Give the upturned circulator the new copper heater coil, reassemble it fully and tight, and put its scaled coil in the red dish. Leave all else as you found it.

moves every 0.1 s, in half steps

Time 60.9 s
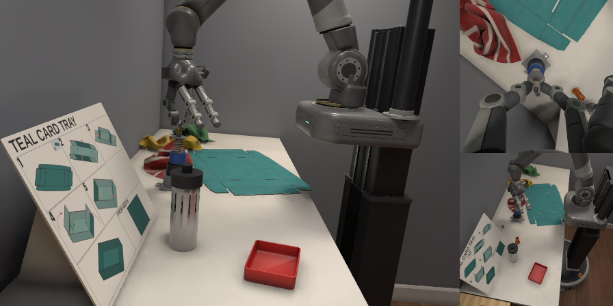C514 R465551544500600500571500429013t500480676i530625657m500517678r470625657e540417550

Rt500502499m500497499
Rt500505498i500496503m500492497r500496503
Rt500508496i500493506m500487494r500493506
Rt500509496i500493506m500486494r500493506
Rt500510496i500492506m500485494r500492506
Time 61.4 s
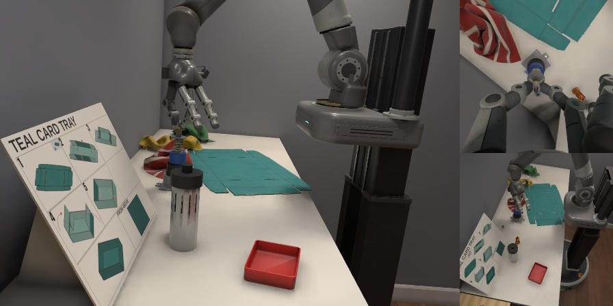C514 R465551544500600500571500429011t500482675i530618662m500516678r470618662e540417550

R500496500i500492506r500492506
R500484500i500492506r500492506
R502466499i500492505r500492505
R507446496i500492505r500492505
R515436490500496500500i500492505r500492505
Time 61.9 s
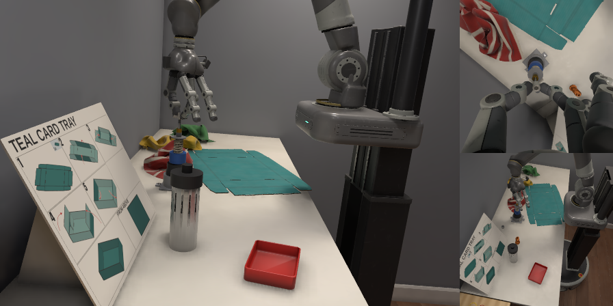C514 R466542543500600500571500429011t500482675i530606671m500515678r470606670e545415550

R537454475500490500500i500492505r500492505
R555482459500484500500i500492504r500492504
R567514451502480499500
R571538446501480497500
R562560453499482498500i500497501r500497501
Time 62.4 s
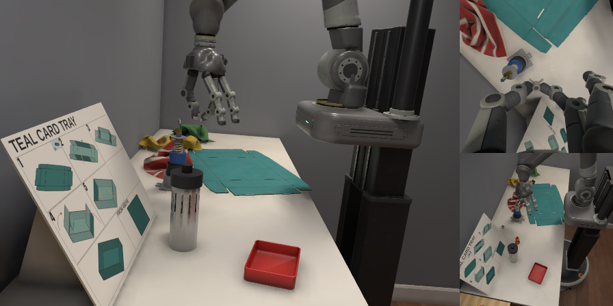C514 R483543531500600500581500442011t500482675i530597675m500515678r470597675e557411549

R551578463499486498500
R537592475500490500500
R524600481498492501500
R518602487498494501500e425530475
R517604489498496501500e419538469
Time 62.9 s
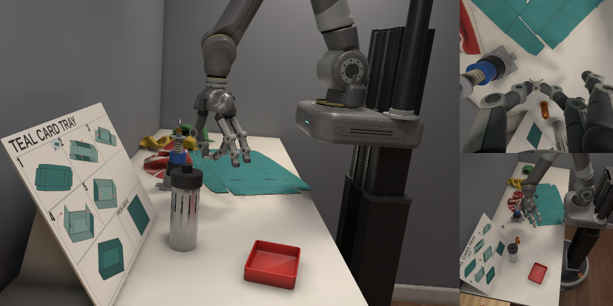C514 R491570525500600500586500449011t500482675i530595676m500515678r470595676e542416544

R515604490500496500500
R513602491500496500500
R510588493
R507570496499498503500
R504544500
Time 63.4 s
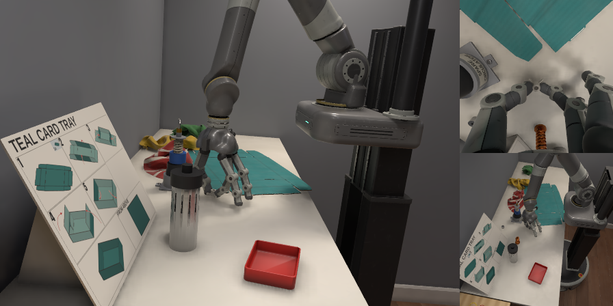C514 R494594523500600500587500452011t500482675i530595676m500515678r470595676e521430535

R500520500
R498506501
hold
hold
R500500500
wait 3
Rt500505499m500491497
R500502500t500501500m500498500
Rt500499500m500501500
Rt500497500m500503500
